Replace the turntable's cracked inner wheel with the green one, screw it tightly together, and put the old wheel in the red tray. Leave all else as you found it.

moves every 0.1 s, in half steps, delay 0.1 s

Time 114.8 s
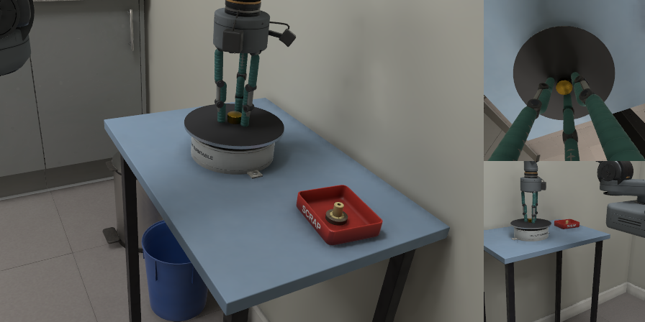C529 R504598472500600500573500431039e467493439

R500500500500388500500
R500500498500384500500
R500500500500384500500
R500500500500384500500
R500500500500384500500
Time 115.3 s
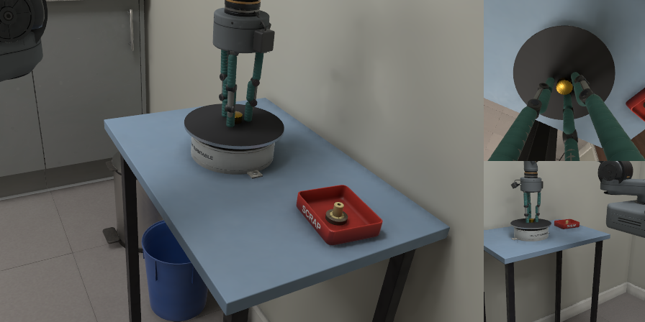C529 R504598472500600500594500533038e469491438

R500500500500384500500
R500500500500384502500
R500500500500384502500
R500500500500384500500
R500500500500384500500
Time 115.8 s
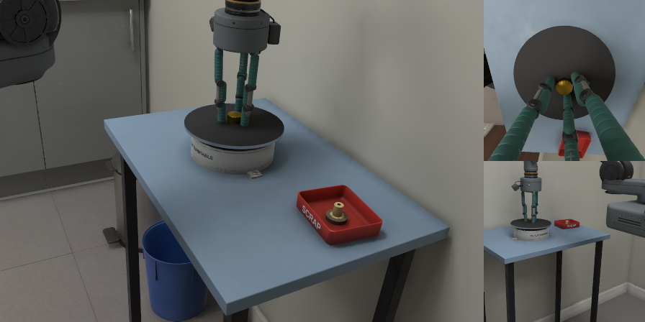C529 R504598472500600500515500599038e471490437

R500500500500384500500
R500500500500382502500
R500500500500384502500
R500500500500384500500
R500500500500384500500
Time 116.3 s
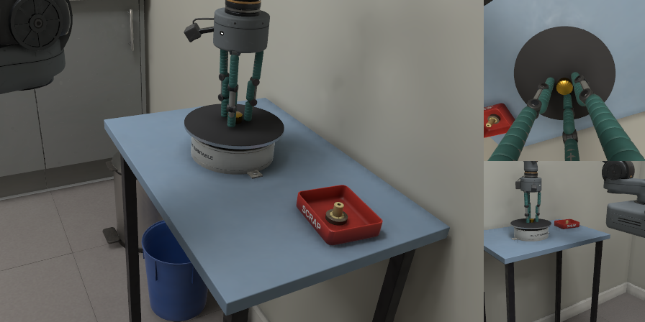C529 R504598472500600500419500559038e473490435

R500500500500384500500
R502500500500384500500
R500500500500384500500
R500500500500384500500
R500500500500384500500
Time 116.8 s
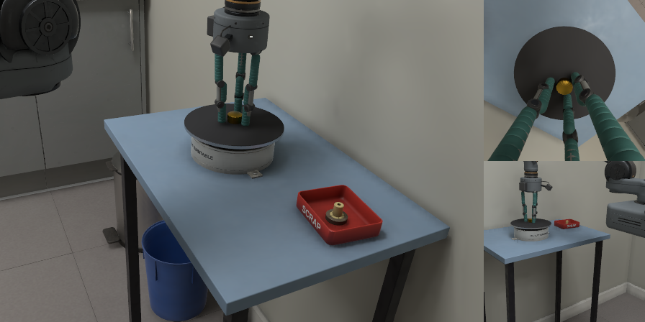C529 R504598472500600500406500466038e474491433

R500500500500384500500
R500500500500392500478
R500500500500432500500
R500500500500474500500
hold
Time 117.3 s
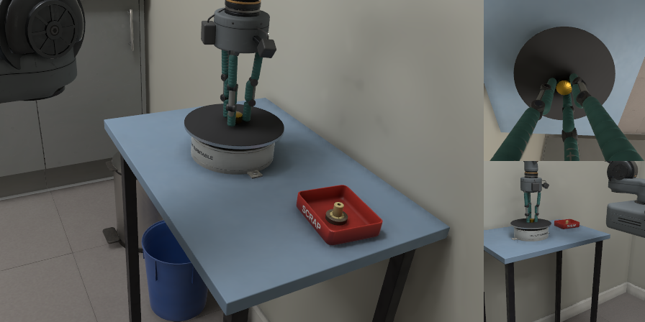C529 R504598472500600500474500404029e476491431

hold
hold
hold
hold
R500500500498550500500
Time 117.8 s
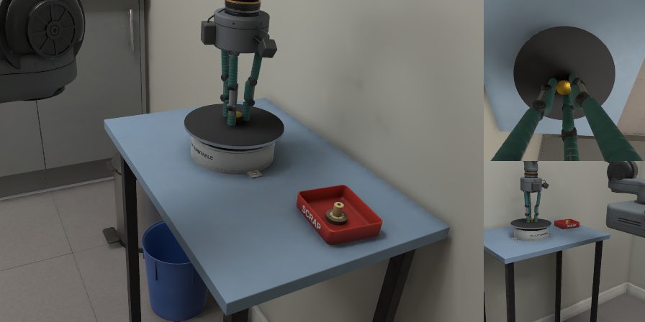C529 R504598472500600500474500403028e476491431

R500500500498600500500
R500500500500620500500
R500500500500620500500
R500500500500620500500
R500500500500620500500
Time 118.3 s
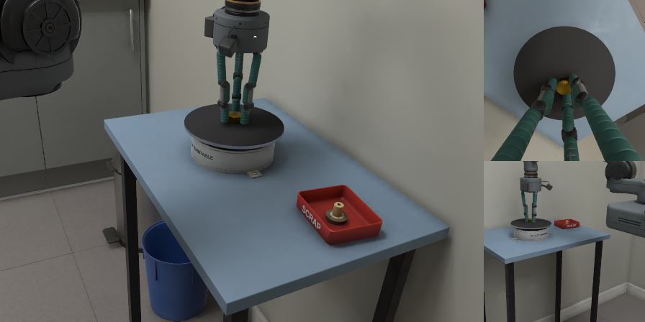C529 R504598472500600500412500453028e475491433

R500500500500620500500
R500500500500620500500
R500500500500620500500
R500500500500620500500
R500500500500620500500
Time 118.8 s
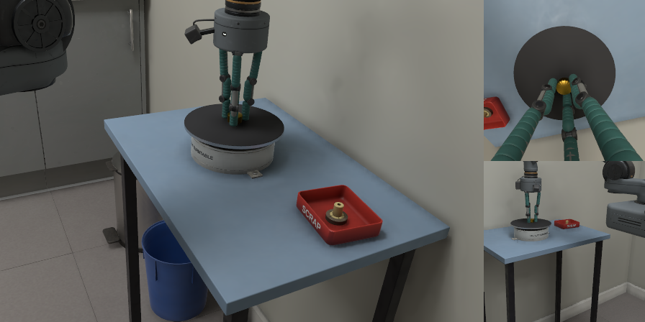C529 R504598472500600500426500567028e474490435

R500500500500620500500
R500500500500620500500
R500500500500620500500e487502511
R500500500500620500500
R500500500500620500500
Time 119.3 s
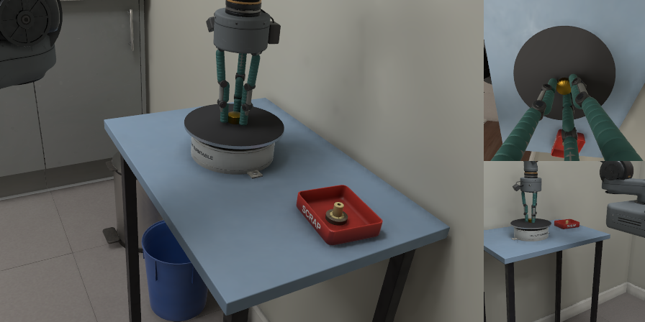C529 R504598472500600500528500596028e471491437

R500500500500620500500
R500500500500620500500
R500500500500620500500
R500500500498616500500
R500500500498594500500
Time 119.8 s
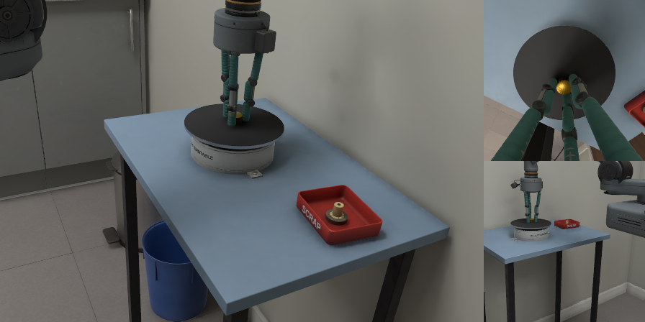C529 R504598472500600500599500516028e469491438

R500500500500570500500
R500500500500560500500
R500500500500554500500
R500500500498534500500
hold
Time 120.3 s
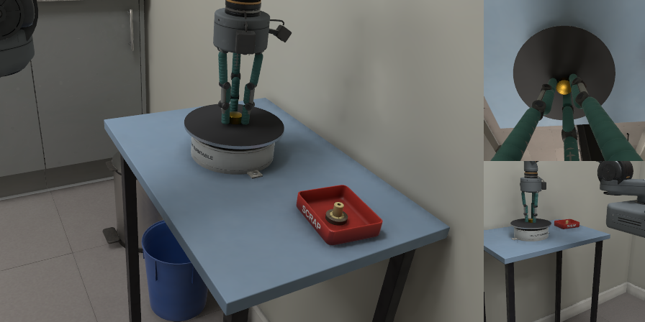C529 R504598472500600500591500458029e467492439

R500500500500504500500
hold
hold
R500500500500502500513
hold
hold
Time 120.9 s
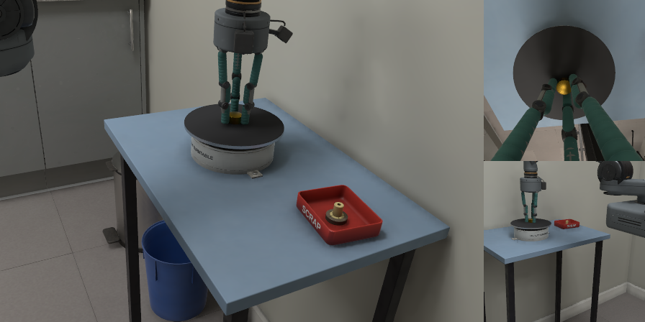C529 R504598472499600499590500456030e467493439

hold
hold
hold
R500498500500500500506
R500482500
R500458500
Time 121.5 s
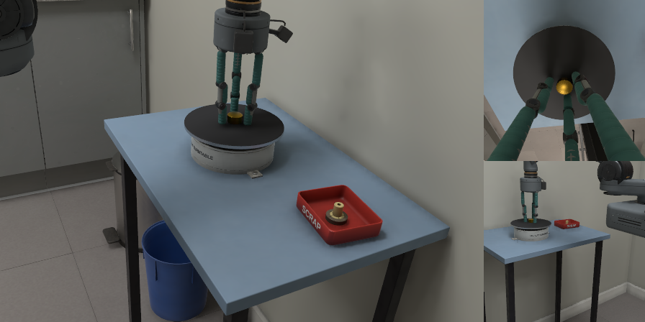C529 R504598472499600499590500456043e467493439

R500426500
R500404500
R498410500
R500434500
R500466500
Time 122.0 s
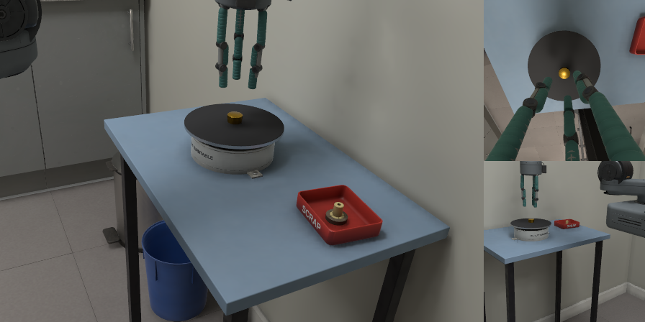C529 R504577472500600500590500456047e463485434

hold
R500500500
hold
R498500500
hold
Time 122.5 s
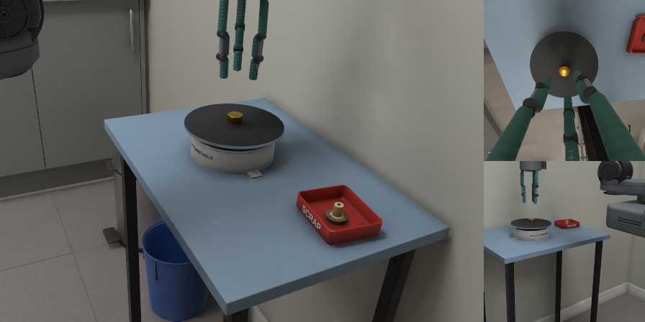C529 R504575472500600499590500456047e463484434

hold
hold
hold
hold
hold
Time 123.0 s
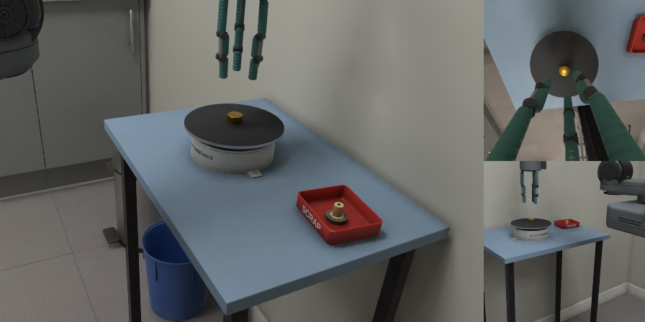C529 R504575472500600499590500456047e463484434

done
